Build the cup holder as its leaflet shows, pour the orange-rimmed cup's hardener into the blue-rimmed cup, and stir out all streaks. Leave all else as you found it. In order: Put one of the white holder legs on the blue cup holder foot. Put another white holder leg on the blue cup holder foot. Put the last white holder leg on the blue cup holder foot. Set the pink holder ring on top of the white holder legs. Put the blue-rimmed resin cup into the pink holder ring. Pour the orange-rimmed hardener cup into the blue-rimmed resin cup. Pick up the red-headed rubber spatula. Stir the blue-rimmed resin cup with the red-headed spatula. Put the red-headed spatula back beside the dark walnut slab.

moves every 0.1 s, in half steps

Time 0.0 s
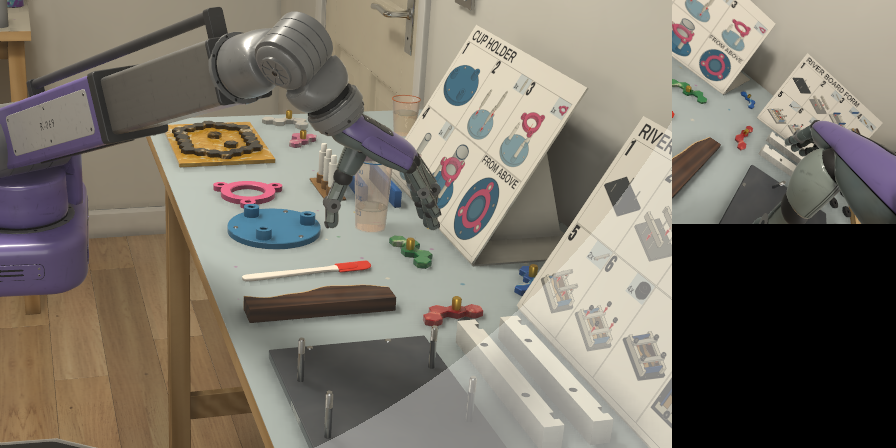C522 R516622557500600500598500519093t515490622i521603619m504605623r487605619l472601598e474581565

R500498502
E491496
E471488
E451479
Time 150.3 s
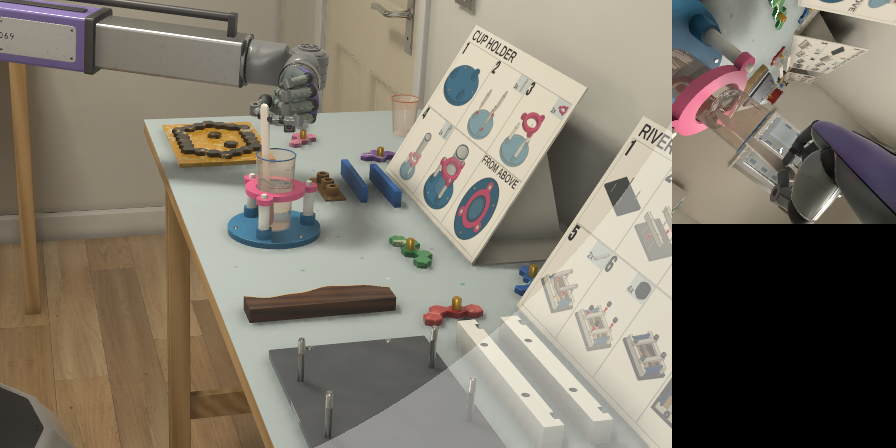C522 R478620646429502430570500429000t517537604i519558604m507533570r492529564l483531556e469613704

R556498520
R547498545
R515498553
R482498543
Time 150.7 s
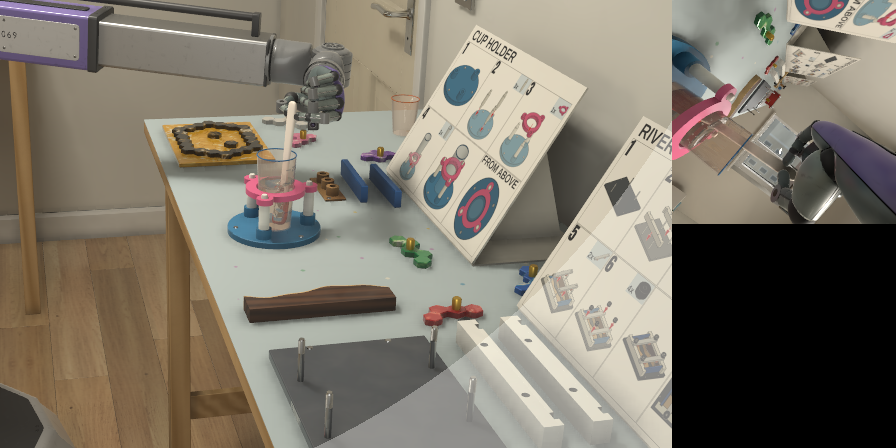C522 R486620652429502430570500429000t517537604i519558604m507533570r492529564l483531556e477613710

R451498510
R439498480
R452498453
R479498443
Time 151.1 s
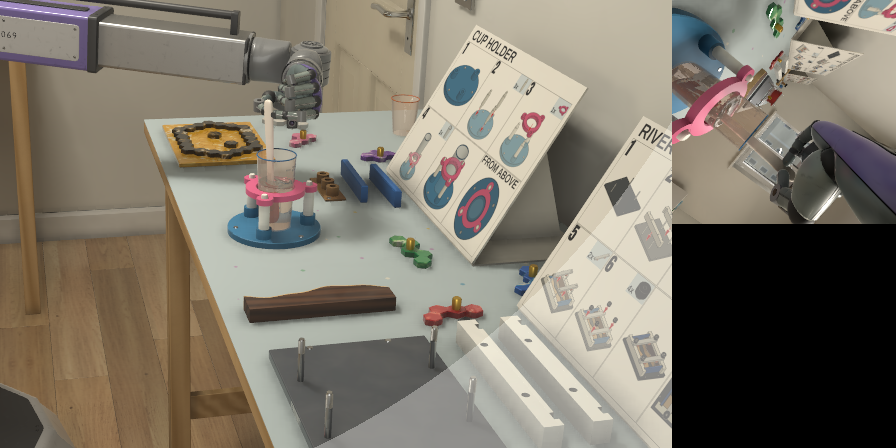C522 R477620651429502430570500429000t518537604i519558604m507533570r492529564l483531556e468613708

R516500457
R544498485
R554498521
R547498545
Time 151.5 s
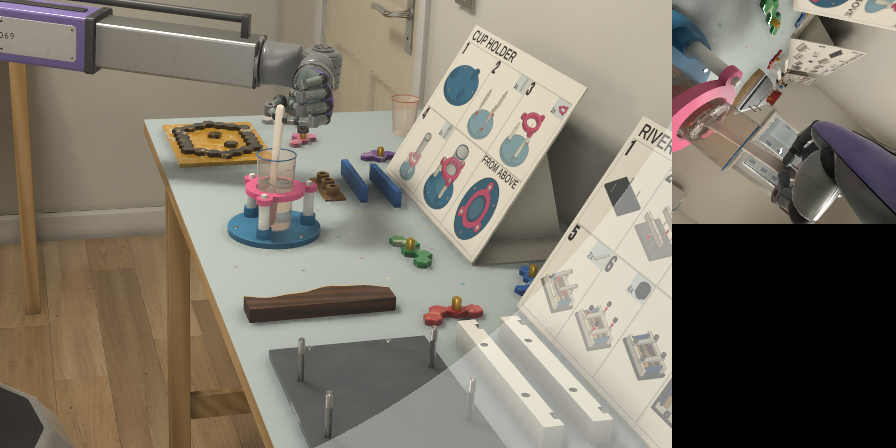C522 R482620646429502430570500429000t516537604i519558604m507533570r492529564l483531556e475613705

R514498552
R481498542
R451498510
R439498480
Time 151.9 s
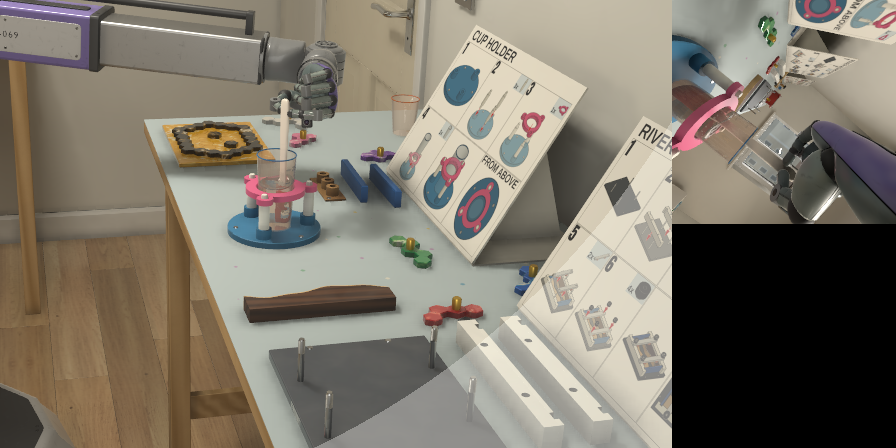C522 R482620654429502430570500429000t518537604i519558604m507533570r492529564l483531556e473613712

R450498454
R477498444
R517498459
R544498485
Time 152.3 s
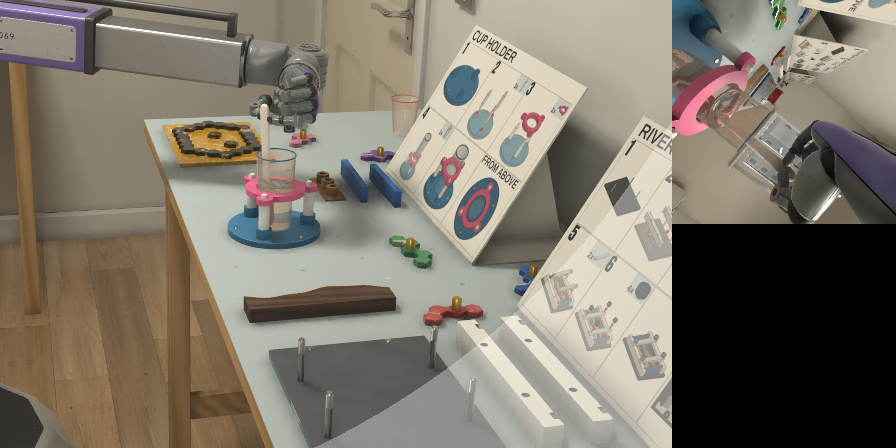C522 R477620646429502430570500429000t517537604i519558604m507533570r492529564l483531556e469613704

R556498520
R547498545
R517498552
R482498543
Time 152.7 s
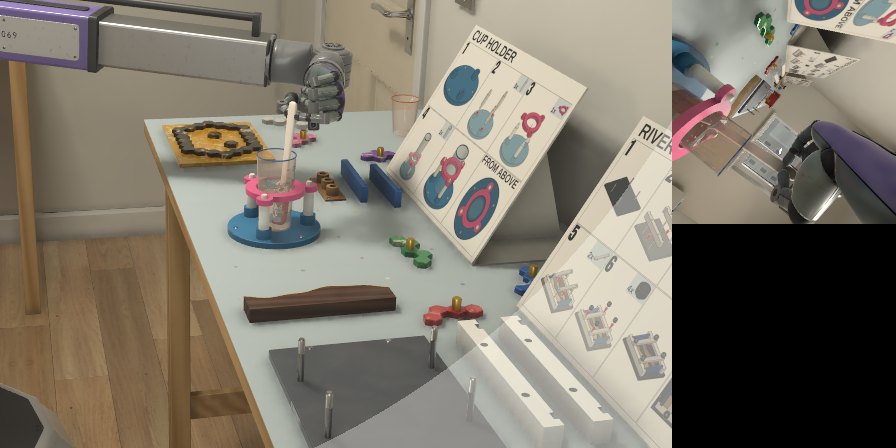C522 R486620652429502430570500429000t517537604i519558604m507533570r492529564l483531556e477613710

R451498510
R439498478
R449498452
R477498444
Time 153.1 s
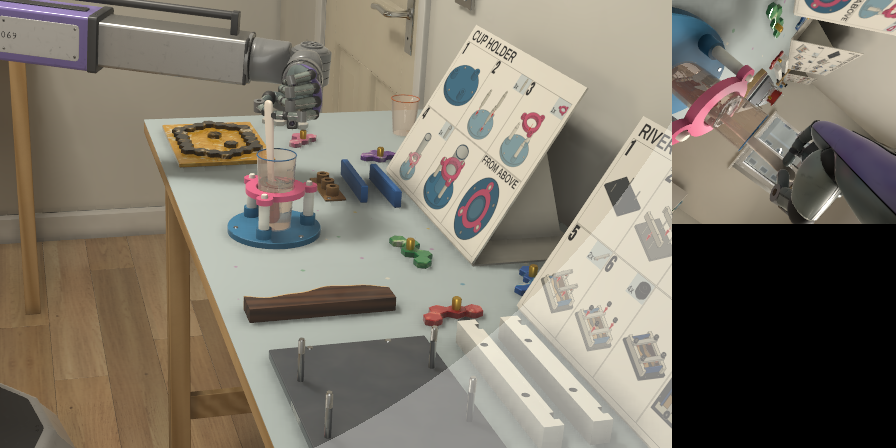C522 R477620650429502430570500429000t518537604i519558604m507533570r492529564l483531556e468613708

R515498460
R544498485
R556498520
R547498545
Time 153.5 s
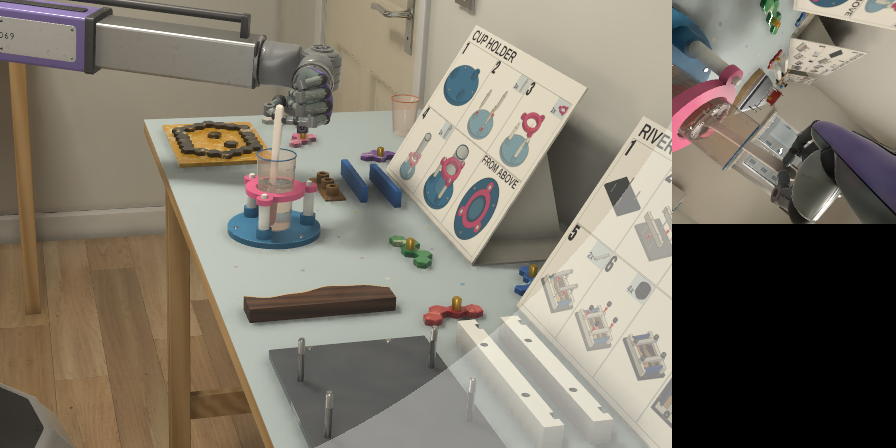C522 R483620647429502430570500429000t517537604i519558604m507533570r492529564l483531556e474613705

R517498552
R481498542
R452498512
R439498480
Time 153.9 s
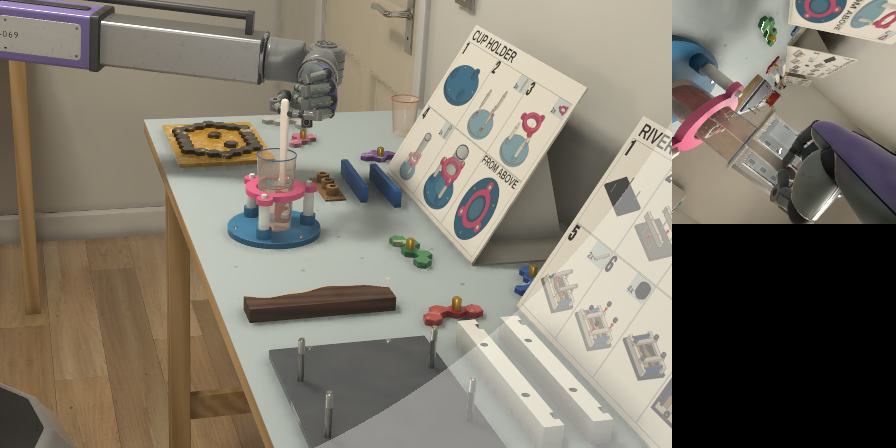C522 R482620654429502430570500429000t518537604i519558604m507533570r492529564l483531556e473613712

R452498453
R476498443
R514498458
R544498485
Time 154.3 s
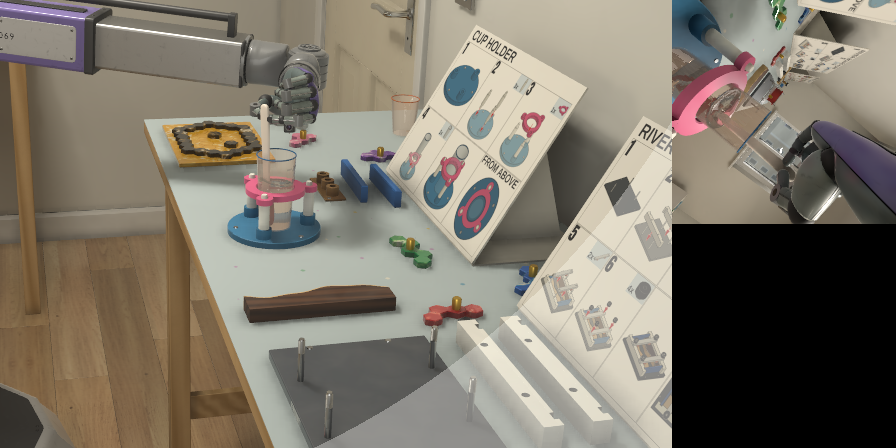C522 R478620646429502430570500429000t517537604i519558604m507533570r492529564l483531556e469613704

R557498522
R548498547
R515498553
R481498542
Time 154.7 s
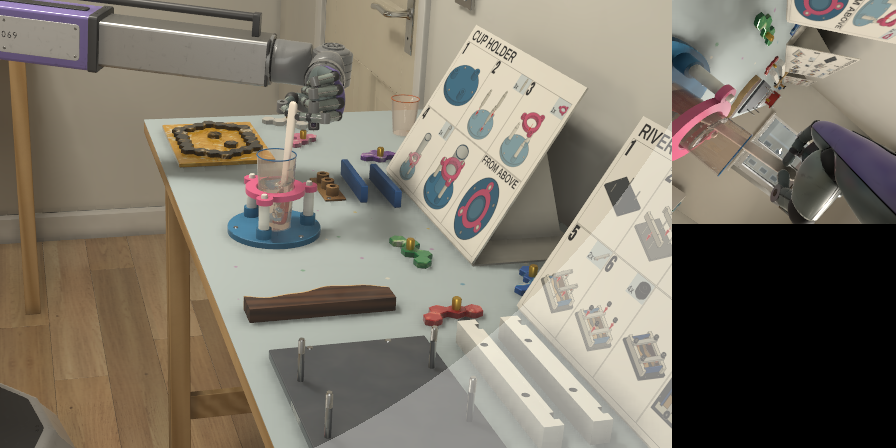C522 R487620651429502430570500429000t517537604i519558604m507533570r492529564l483531556e477613710

R451498510
R439498480
R459498461
R489498458
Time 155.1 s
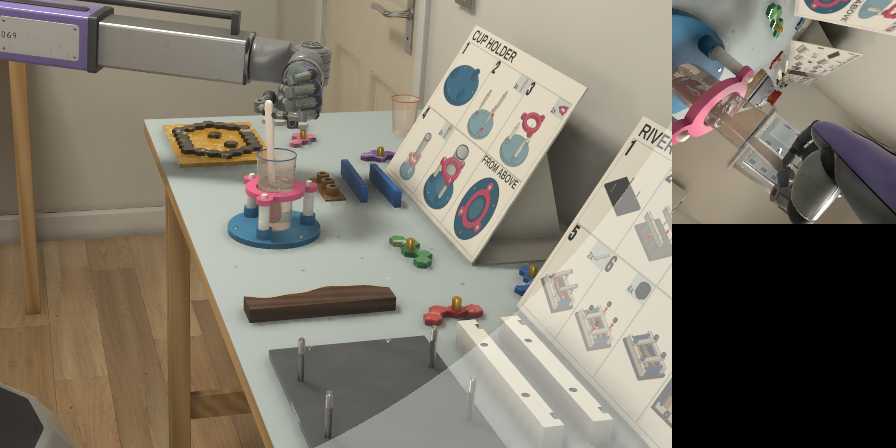C522 R477620651429502430570500429000t518537604i519558604m507533570r492529564l483531556e468613709

R505498470
hold
hold
hold
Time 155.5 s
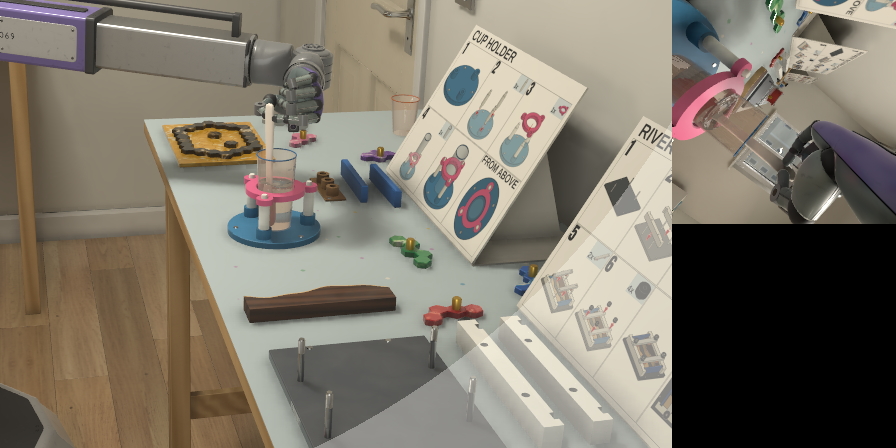C522 R478620647429502430570500429000t518537604i519558604m507533570r492529564l483531556e469613706

R514498492
R531498490
R544498510
R541498539
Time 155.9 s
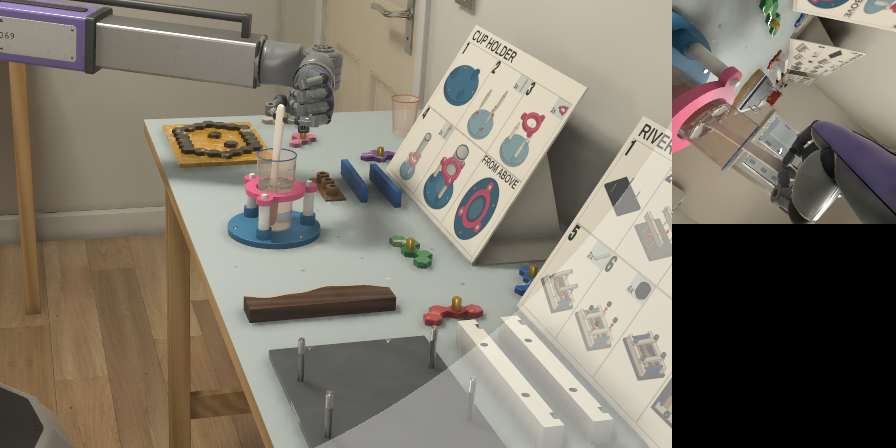C522 R484620647429502430570500429000t517537604i519558604m507533570r492529564l483531556e475613705

R514498552
R482498543
R451498510
R439498480
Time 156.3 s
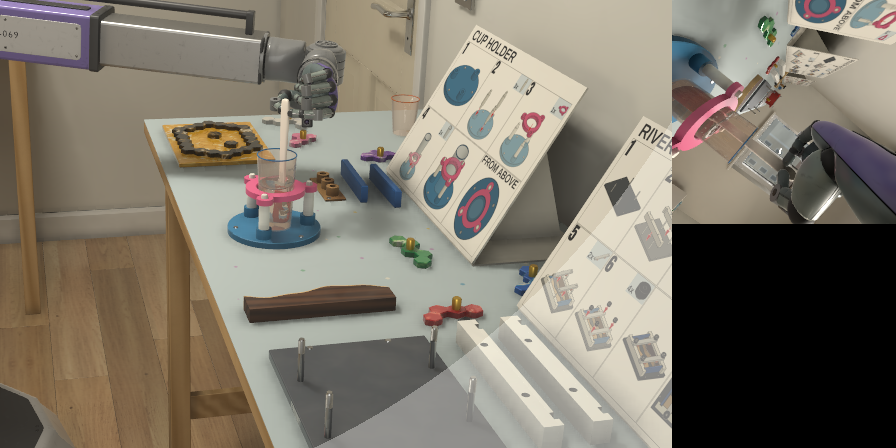C522 R482620654429502430570500429000t518537604i519558604m507533570r492529564l483531556e473613712

R450498454
R477498444
R514498458
R544498485
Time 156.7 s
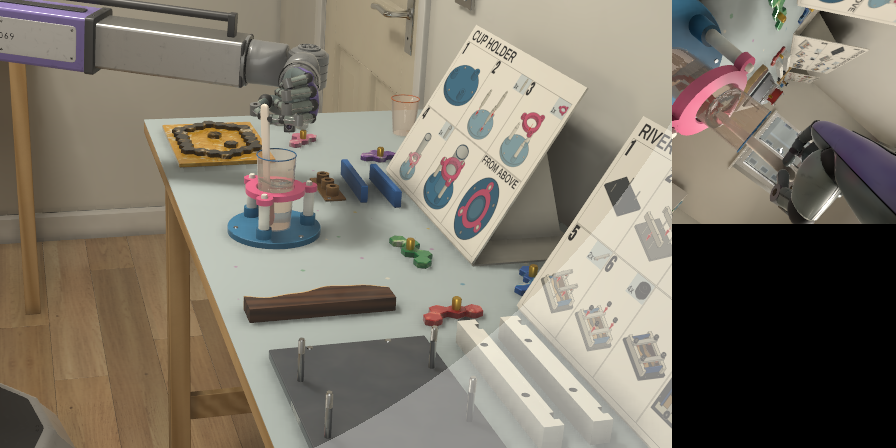C522 R478620646429502430570500429000t517537604i519558604m507533570r492529564l483531556e469613704

R556498520
R547498545
R516498551
R482498543
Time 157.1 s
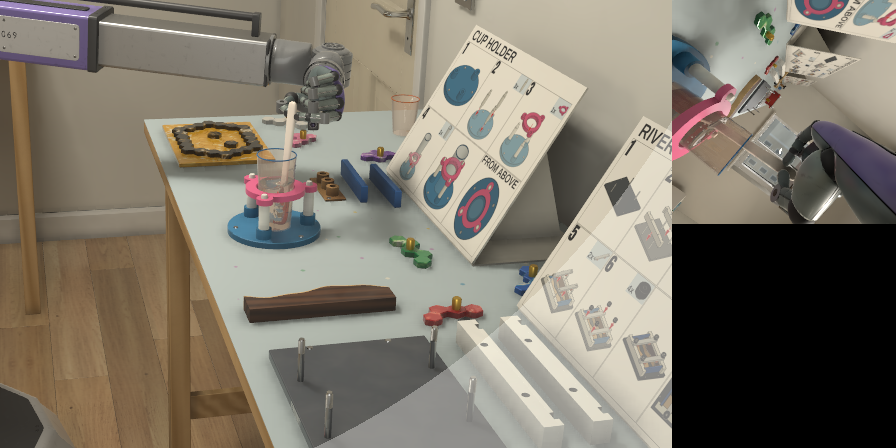C522 R486620652429502430570500429000t517537604i519558604m507533570r492529564l483531556e477613710

R451498510
R439498480
R450498454
R477498444
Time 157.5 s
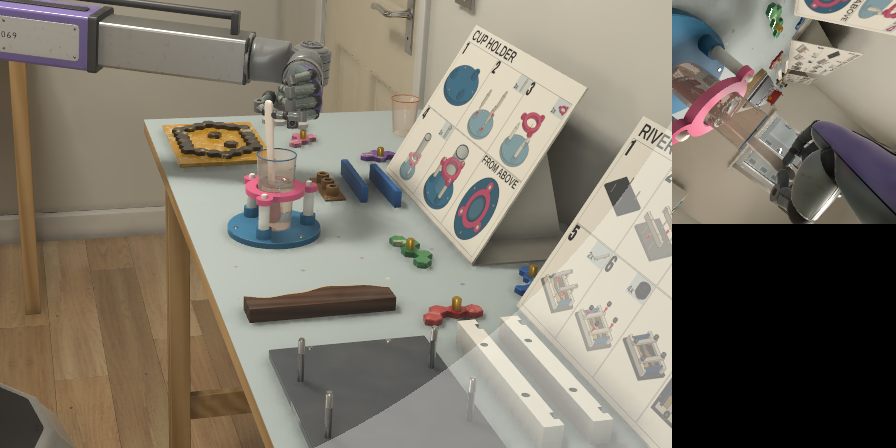C522 R477620650429502430570500429000t518537604i519558604m507533570r492529564l483531556e468613708

R514498458
R543498484
R556498520
R548498547
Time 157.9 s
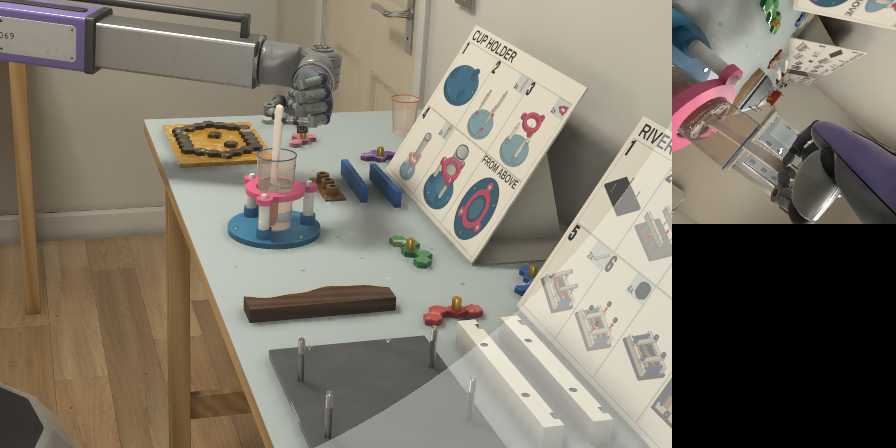C522 R483620647429502430570500429000t517537604i519558604m507533570r492529564l483531556e474613705

R517498552
R481498542
R451498510
R439498480
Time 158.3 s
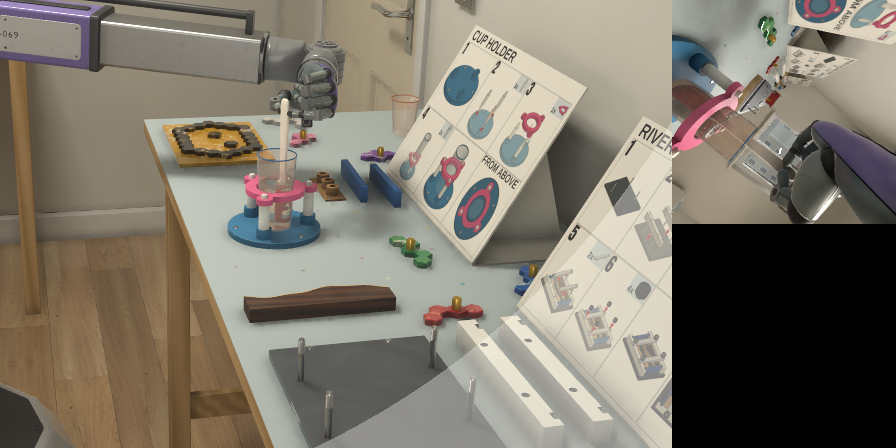C522 R482620654429502430570500429000t518537604i519558604m507533570r492529564l483531556e473613712

R452498453
R477498444
R515498460
R544498485
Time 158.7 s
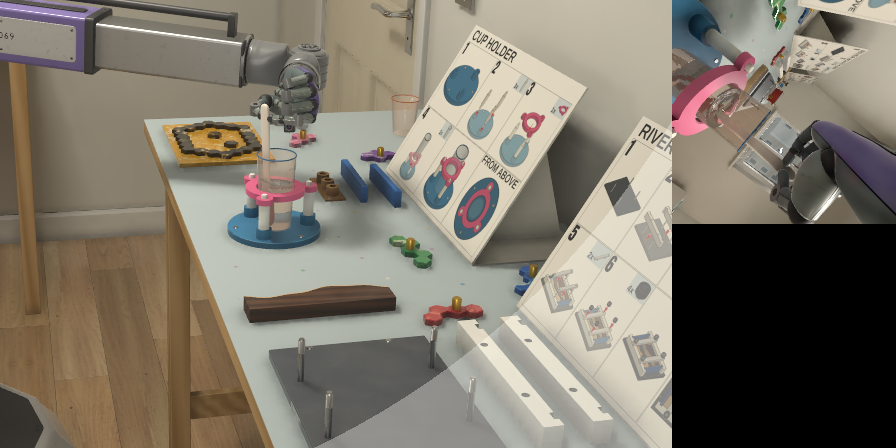C522 R478620646429502430570500429000t517537604i519558604m507533570r492529564l483531556e469613704

R556500520
R547498545
R515498553
R481498542
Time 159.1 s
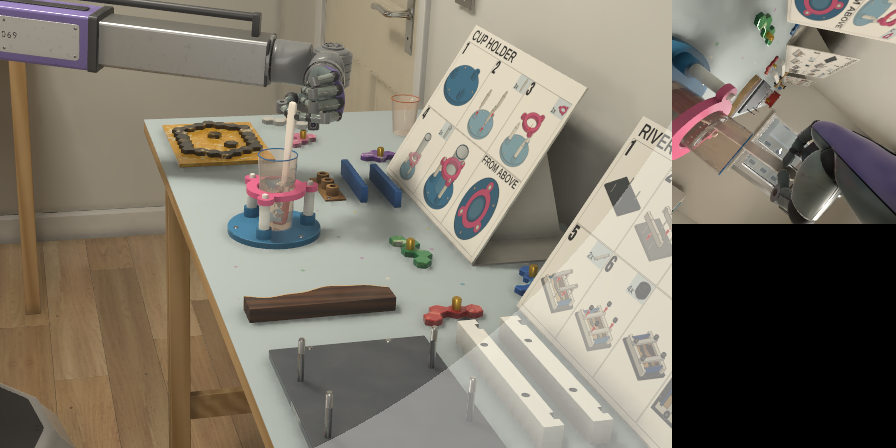C522 R486620652429502430570500429000t517537604i519558604m507533570r492529564l483531556e477613710

R451498510
R439498480
R452498453
R477498444
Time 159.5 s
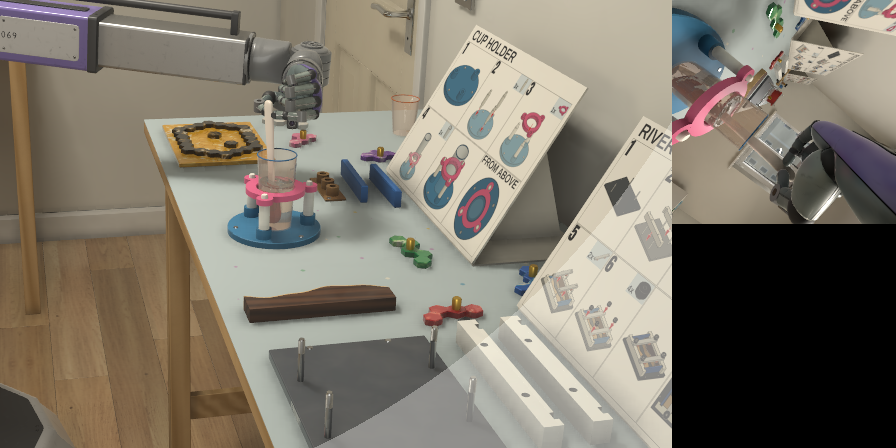C522 R478620652429502430570500429000t518537604i519558604m507533570r492529564l483531556e468613708

R515498460
R544498485
R556498520
R547498545
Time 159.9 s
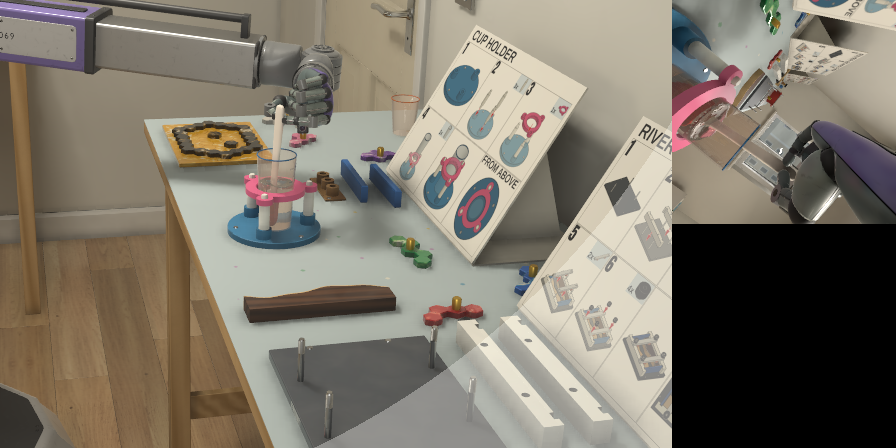C522 R483620647429502430570500429000t517537604i519558604m507533570r492529564l483531556e475613705

R515498553
R481498542
R451498510
R439498480
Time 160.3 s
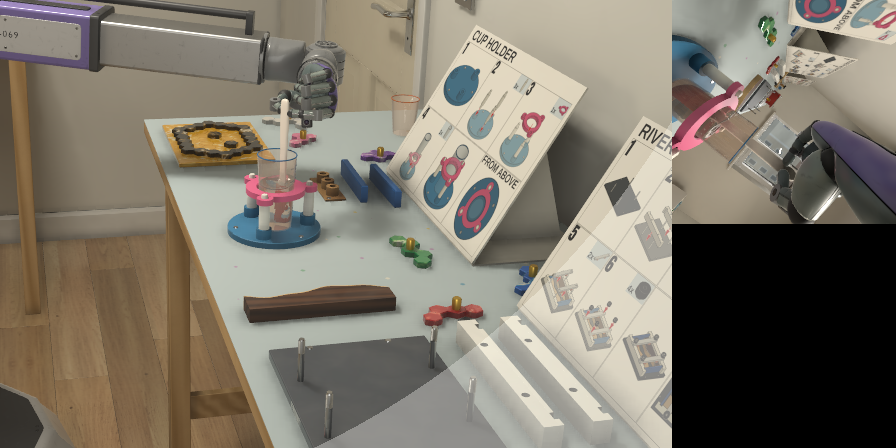C522 R482620654429502430570500429000t518537604i519558604m507533570r492529564l483531556e473613712

R452498453
R477498444
R515498460
R544498485
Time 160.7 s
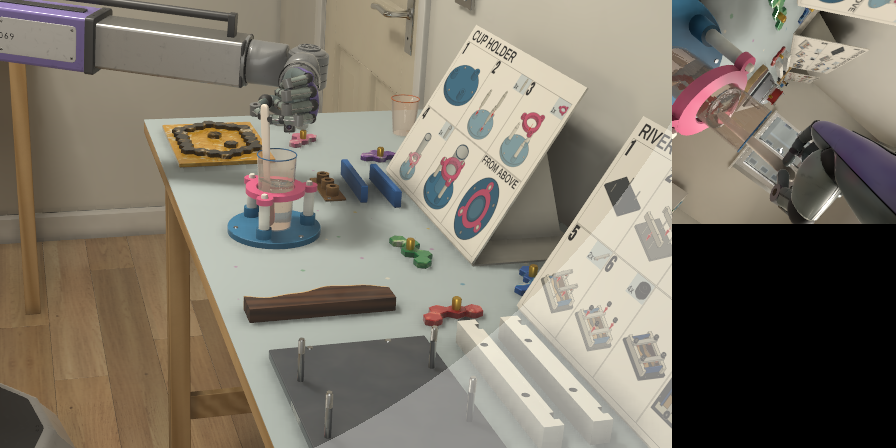C522 R478620646429502430570500429000t517537604i519558604m507533570r492529564l483531556e469613704

R556498520
R547498545
R515498553
R481498542
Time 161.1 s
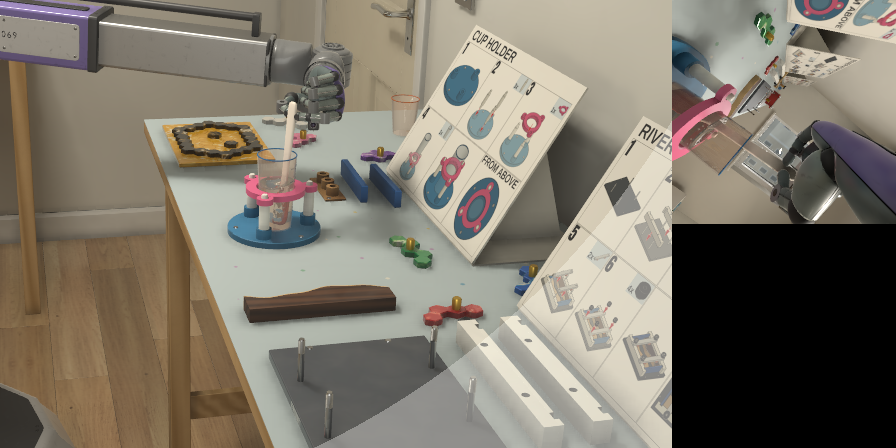C522 R486620651429502430570500429000t517537604i519558604m507533570r492529564l483531556e477613710

R451498510
R439498480
R452498453
R477498444
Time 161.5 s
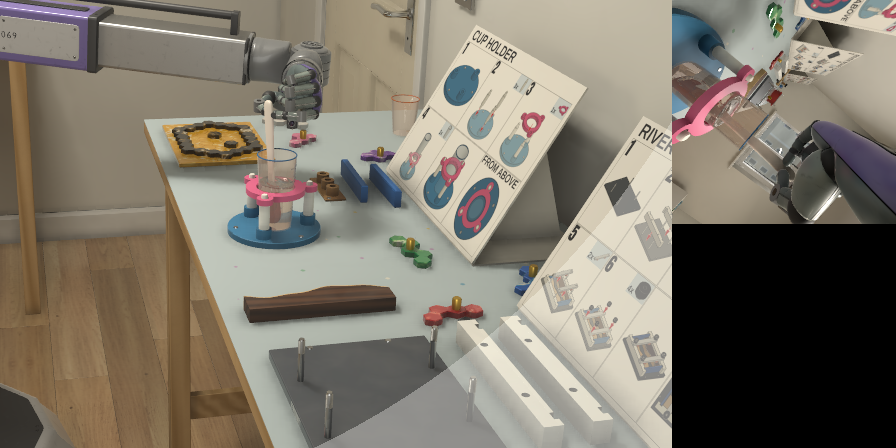C522 R477620650429502430570500429000t518537604i519558604m507533570r492529564l483531556e468613708

R514498458
R544498485
R556498520
R547498545
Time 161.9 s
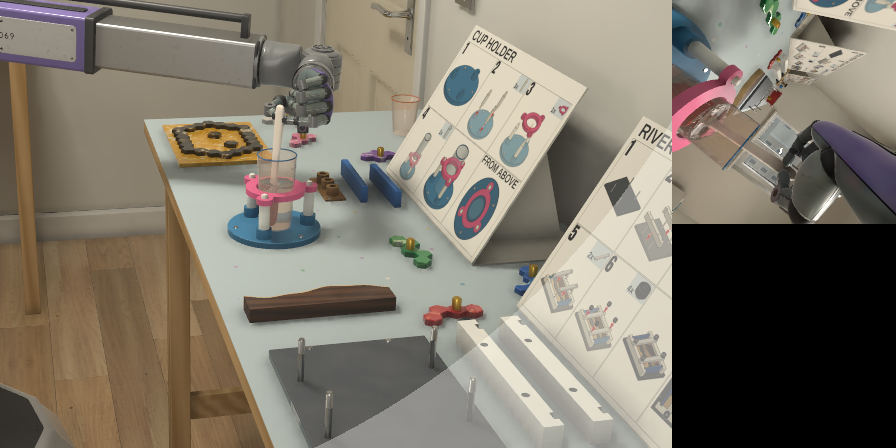C522 R483620647429502430570500429000t517537604i519558604m507533570r492529564l483531556e474613705

R515498553
R482498543
R451498510
R439498480
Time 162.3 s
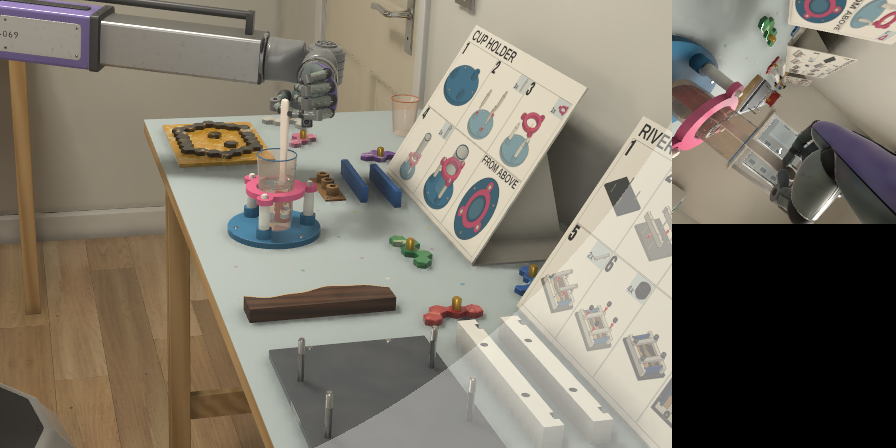C522 R482620654429502430570500429000t518537604i519558604m507533570r492529564l483531556e473613712

R452498453
R477498444
R514498458
R544498485
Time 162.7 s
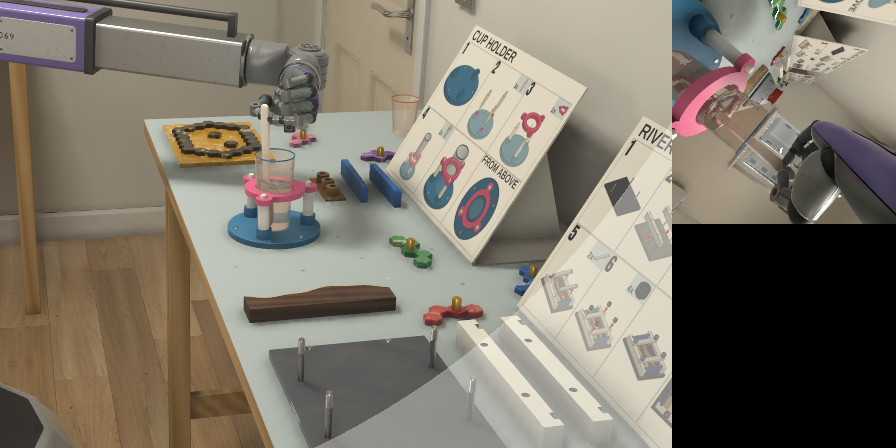C522 R477620646429502430570500429000t518537604i519558604m507533570r492529564l483531556e469613704

R556498520
R547498545
R515498553
R482498543
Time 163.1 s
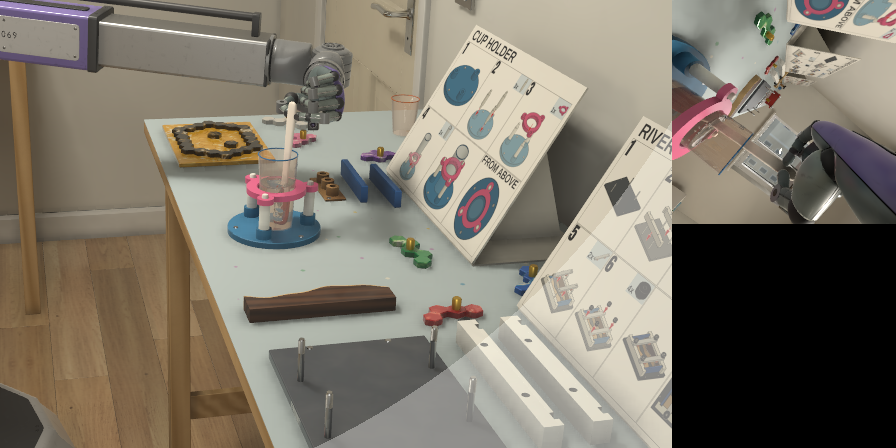C522 R486620652429502430570500429000t517537604i519558604m507533570r492529564l483531556e477613710

R451498510
R441498479
R460498460
R489498458
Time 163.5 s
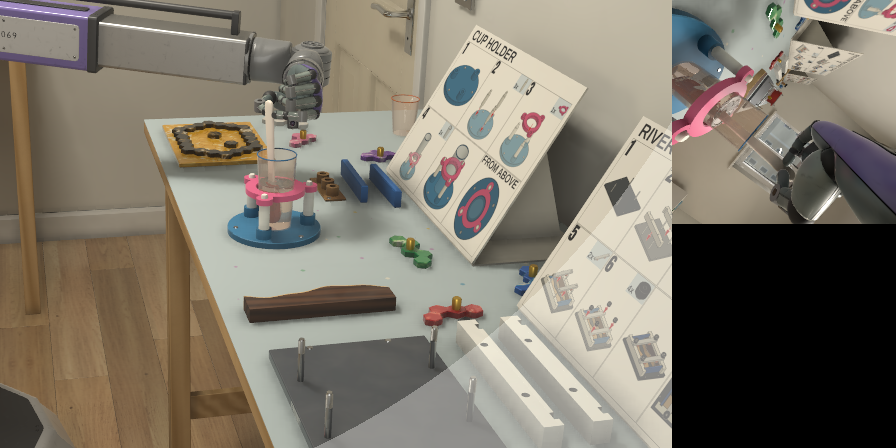C522 R478620652429502430570500429000t518537604i519558604m507533570r492529564l483531556e468613709

R504498473
R502498487
hold
hold
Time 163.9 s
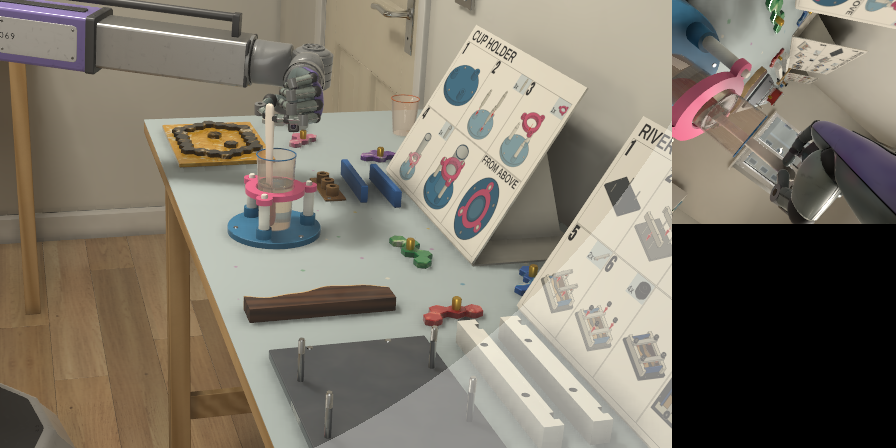C522 R478620647429502430570500429000t518537604i519558604m507533570r492529564l483531556e469613706

hold
hold
hold
R514498492
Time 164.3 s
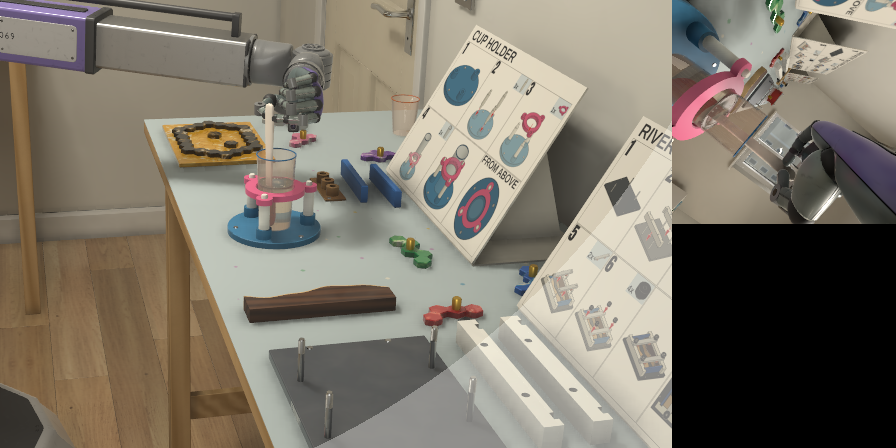C522 R478620647429502430570500429000t518537604i519558604m507533570r492529564l483531556e469613706

R530498488
R544498510
R541498539
R517498552
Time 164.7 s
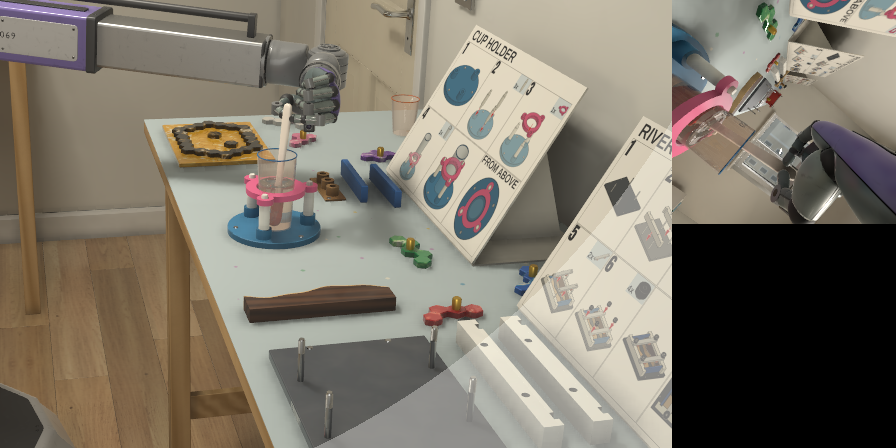C522 R486620649429502430570500429000t517537604i519558604m507533570r492529564l483531556e477613707

R482498543
R451498510
R439498478
R452498453
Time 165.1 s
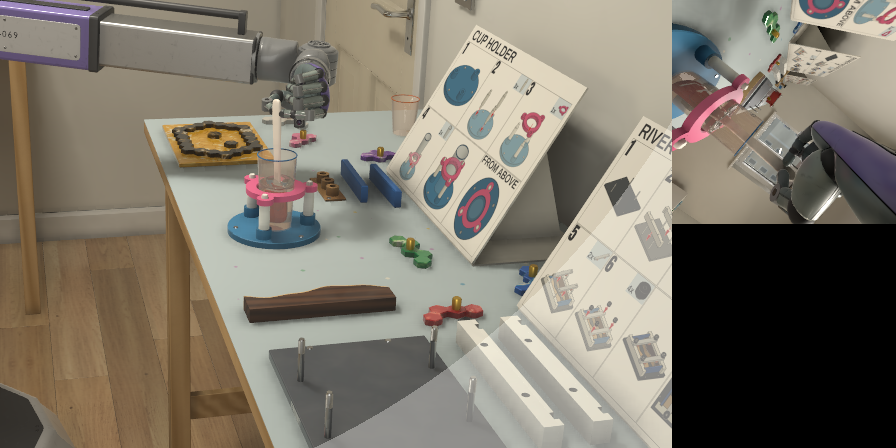C522 R479620653429502430570500429000t518537604i519558604m507533570r492529564l483531556e470613710

R477498444
R515498460
R544498485
R556498520
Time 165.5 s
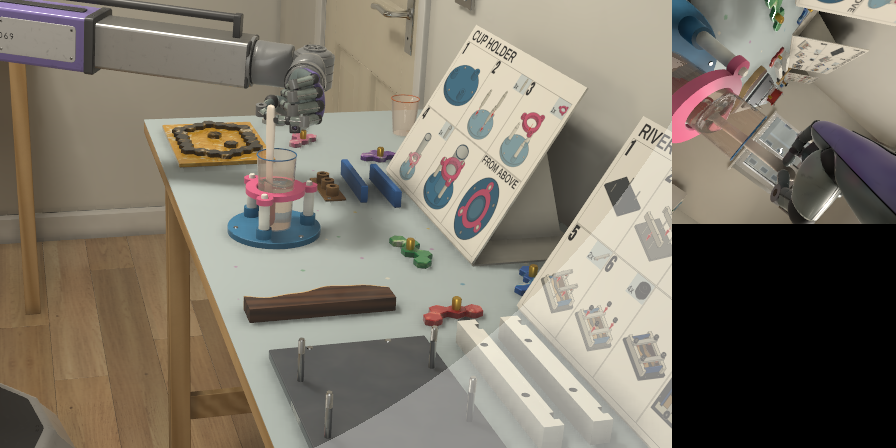C522 R479620645429502430570500429000t517537604i519558604m507533570r492529564l483531556e472613704

R547498545
R514498552
R481498542
R451498510
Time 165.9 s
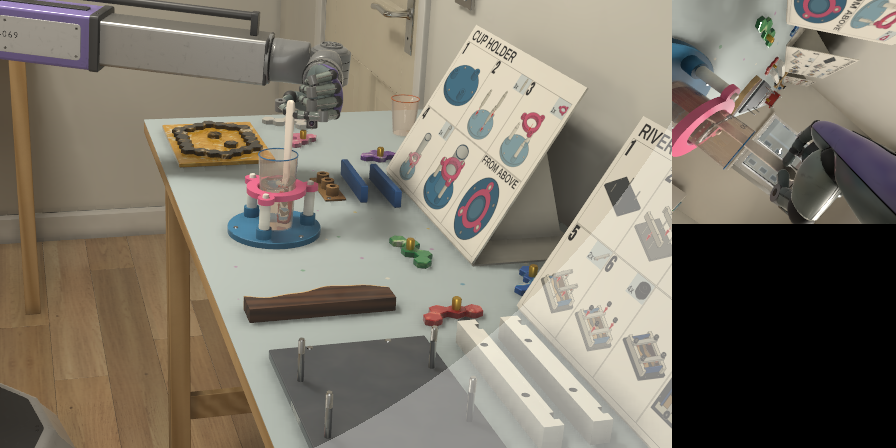C522 R486620653429502430570500429000t517537604i519558604m507533570r492529564l483531556e476613711

R439498480
R450498454
R477498444
R515498460
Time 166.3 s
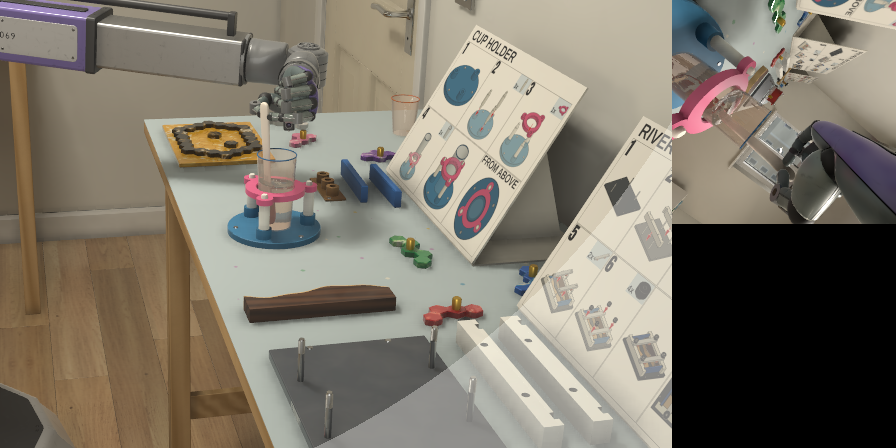C522 R476620648429502430570500429000t518537604i519558604m507533570r492529564l483531556e467613706

R544498485
R556498520
R547498545
R514498552
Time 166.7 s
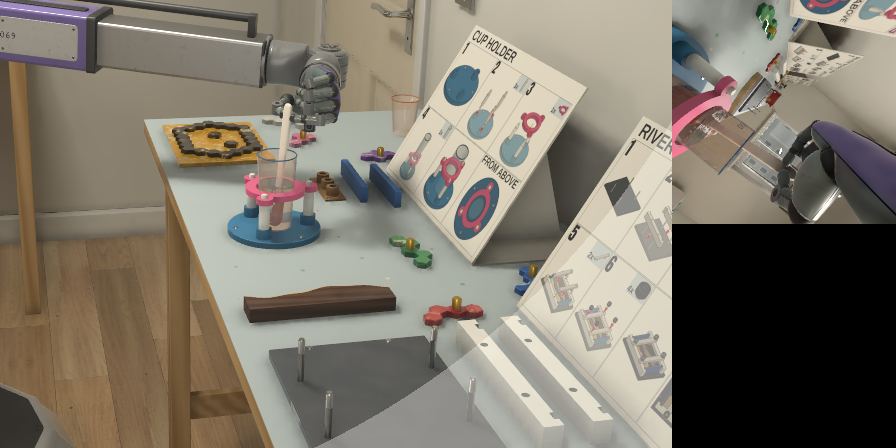C522 R486620650429502430570500429000t517537604i519558604m507533570r492529564l483531556e477613707

R481498542
R451498510
R439498480
R452498453
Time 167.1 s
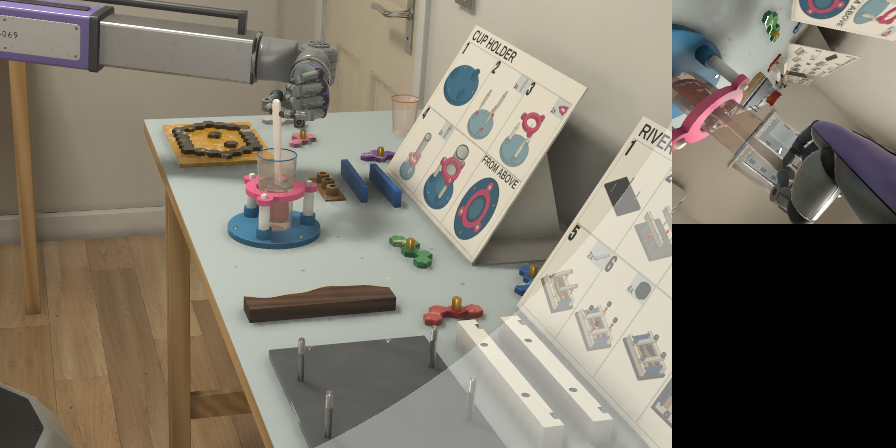C522 R479620653429502430570500429000t518537604i519558604m507533570r492529564l483531556e470613710

R477498444
R515500460
R544498485
R556498520
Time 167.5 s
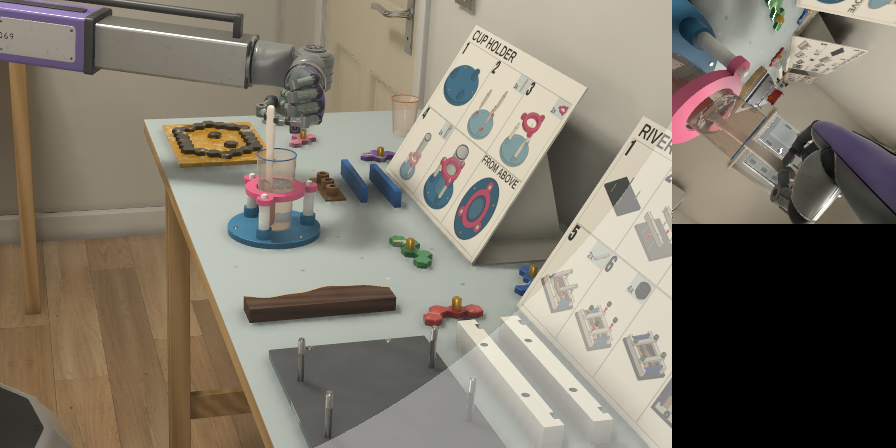C522 R480620646429502430570500429000t517537604i519558604m507533570r492529564l483531556e472613704

R547498545
R515498553
R481498542
R451498510
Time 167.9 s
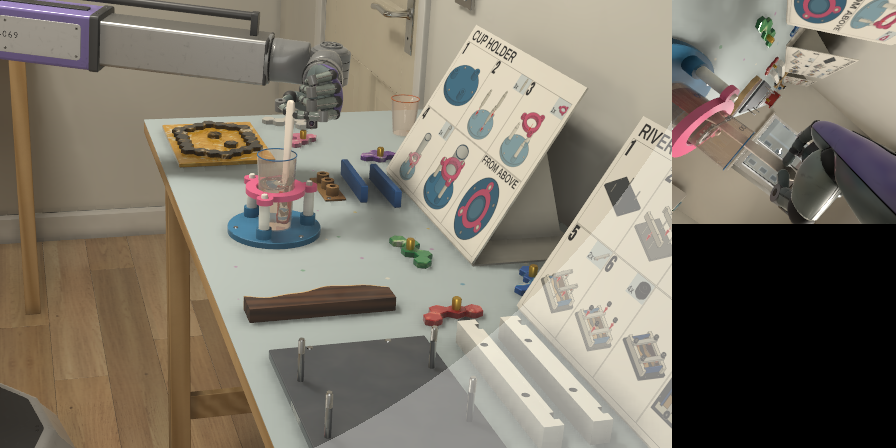C522 R486620653429502430570500429000t517537604i519558604m507533570r492529564l483531556e475613711

R439498480
R452498453
R477498444
R515498460
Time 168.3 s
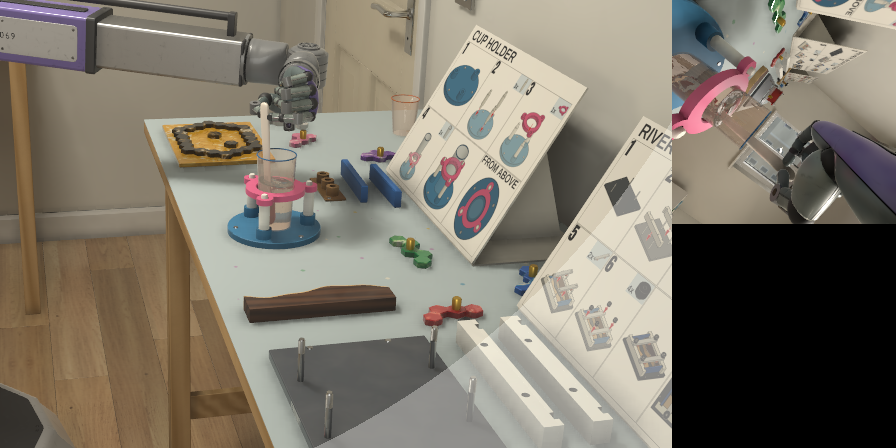C522 R476620647429502430570500429000t518537604i519558604m507533570r492529564l483531556e467613706

R544498485
R556498520
R547498545
R515498553
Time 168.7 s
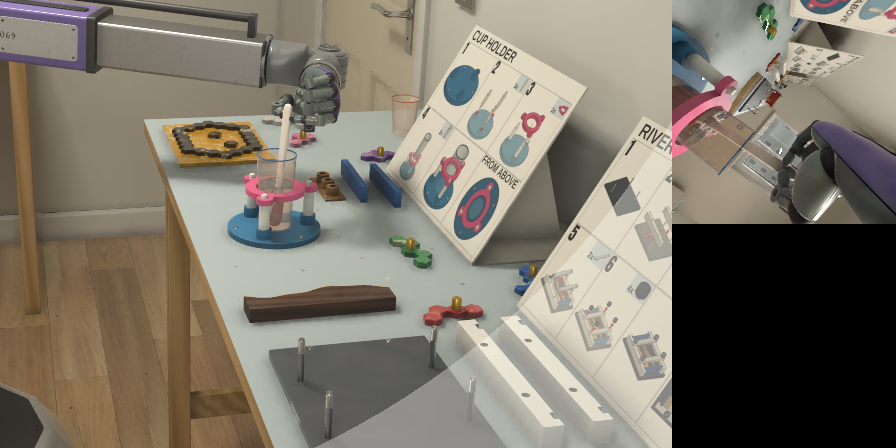C522 R486620649429502430570500429000t517537604i519558604m507533570r492529564l483531556e477613707

R482498543
R451498510
R439498478
R452498453
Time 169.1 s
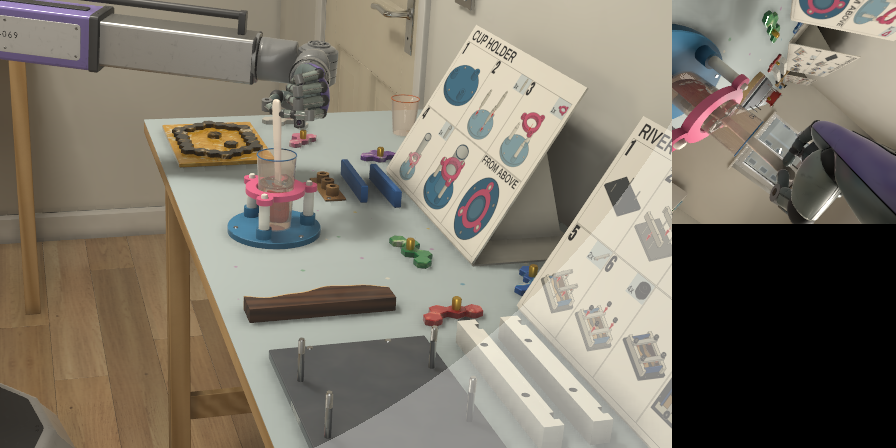C522 R479620653429502430570500429000t518537604i519558604m507533570r492529564l483531556e470613710

R477498444
R514498458
R544498485
R556498520
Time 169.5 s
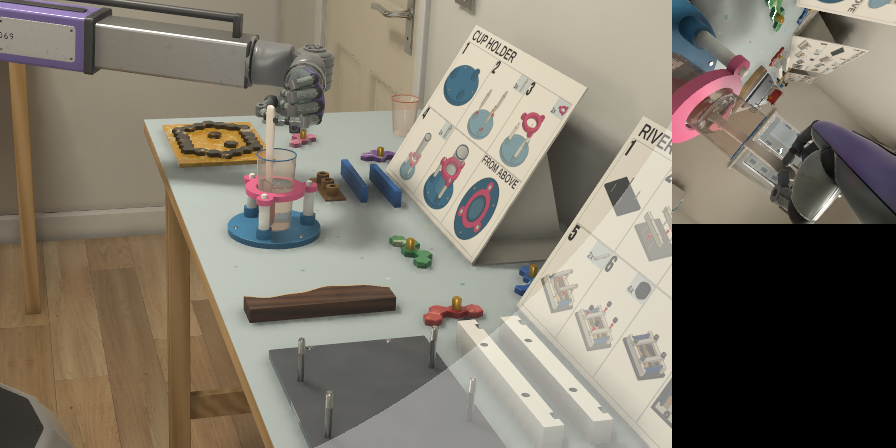C522 R479620645429502430570500429000t517537604i519558604m507533570r492529564l483531556e472613704

R547498545
R515498553
R482498543
R451498510
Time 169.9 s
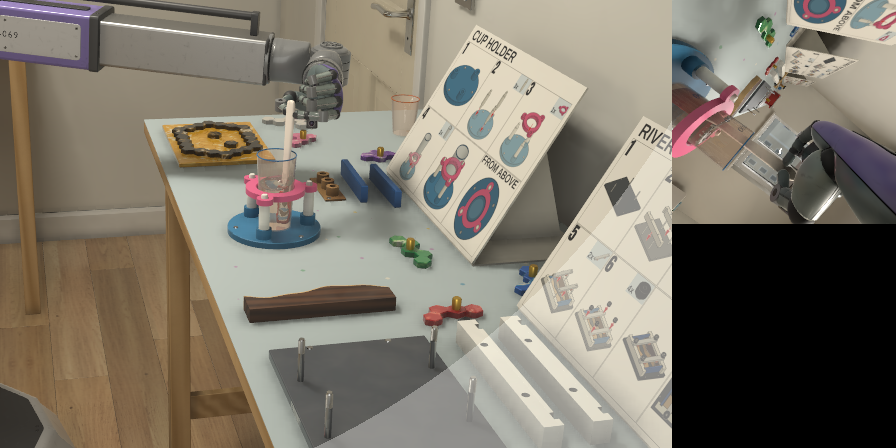C522 R485620654429502430570500429000t518537604i519558604m507533570r492529564l483531556e476613711

R439498480
R452498453
R479498443
R514498458
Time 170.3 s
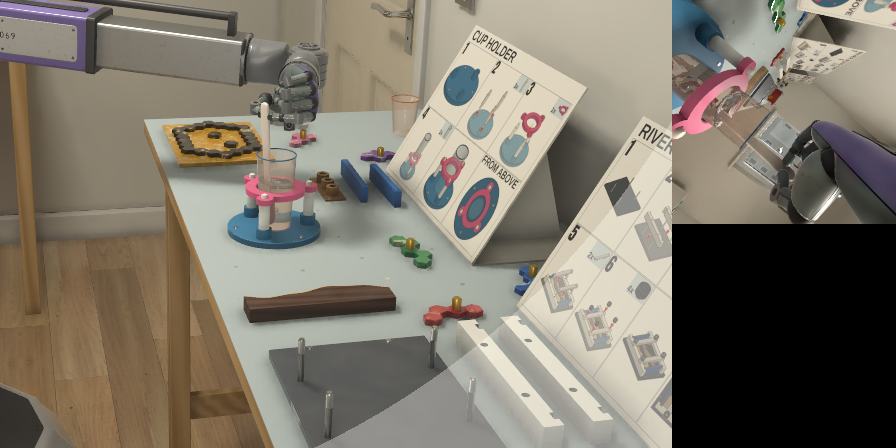C522 R477620648429502430570500429000t518537604i519558604m507533570r492529564l483531556e467613706

R543498486
R554498521
R547498545
R517498552
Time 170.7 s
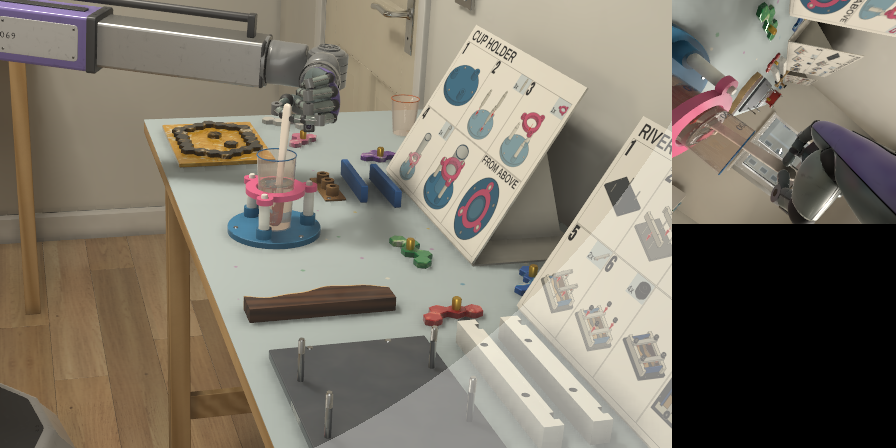C522 R486620650429502430570500429000t517537604i519558604m507533570r492529564l483531556e477613707

R482498543
R451498510
R439498478
R452498453
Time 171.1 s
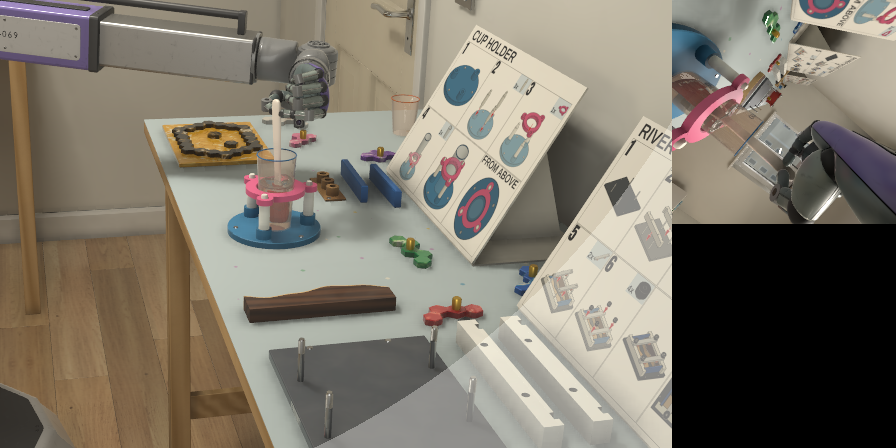C522 R481620654429502430570500429000t518537604i519558604m507533570r492529564l483531556e470613710

R480498445
R517498459
R543498484
R554498521
